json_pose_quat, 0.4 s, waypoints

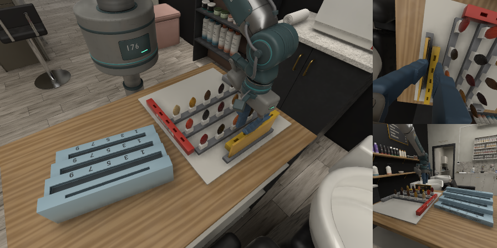R 756 54 116, -2 2 -100, -99 11 2, 17. Base. Camera 953 -311 551, -52 40 -76, 59 80 2
{"arm": {"position": [0.756, 0.054, 0.116], "rotation": [0.000, -0.668, 0.744, 0.013], "gripper": 0.017}, "base": [0.000, 0.000, 0.000]}

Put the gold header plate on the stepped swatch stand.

{"arm": {"position": [0.777, 0.050, 0.107], "rotation": [0.003, -0.703, 0.711, 0.010]}}
